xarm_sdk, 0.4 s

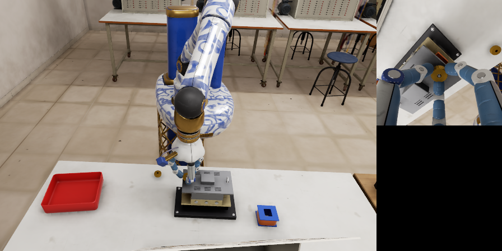R 503 -92 129, -1 0 -100, -100 -4 1, 20, tips 0 -18 146, 16 9 146, -16 9 146. Base. Camera 1026 -203 703, -79 16 -59, 18 98 3
arm.set_servo_cartesian([502.7, -92.5, 129.0, 179.3, 0.2, -87.7])
arm.set_gripper_position(121)
arm.move_thumb(0.0, -18.1, 145.8)
arm.move_index(15.5, 9.1, 146.4)
arm.move_middle(-16.0, 8.6, 146.3)
base.move(0.0, 0.0, 0.0)

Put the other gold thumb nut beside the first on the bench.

arm.set_servo_cartesian([502.9, -92.4, 129.9, 180.0, 0.6, -32.3])
arm.set_gripper_position(32)
arm.move_thumb(0.0, -6.2, 140.3)
arm.move_index(-1.3, -1.0, 136.4)
arm.move_middle(1.1, 0.3, 136.8)
base.move(0.0, 0.1, 0.0)
